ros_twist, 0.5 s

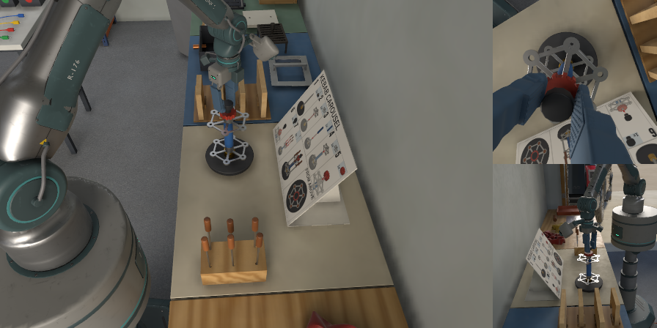R 547 313 243, 0 4 -100, 91 41 2, 32. Base. Camera 221 -485 944, 29 59 -75, 90 -43 1

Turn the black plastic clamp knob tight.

twist: {linear: {x: 0.001, y: -0.003, z: 0.000}, angular: {x: 0.01, y: 0.01, z: -0.23}}
gripper: {position: 0.000}
cmd_vel: {linear: {x: 0.000, y: 0.000}, angular: {z: 0.000}}
